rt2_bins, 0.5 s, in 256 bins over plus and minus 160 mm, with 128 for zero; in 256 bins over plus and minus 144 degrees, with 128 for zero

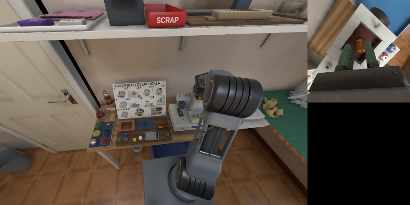R 511 -255 256, 30 -40 -87, -68 -73 9, 28. Base. Camera 19 155 749, 68 -10 -73, -14 -99 0

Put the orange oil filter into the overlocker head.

0 126 126 124 127 127 129 179 128 128 128
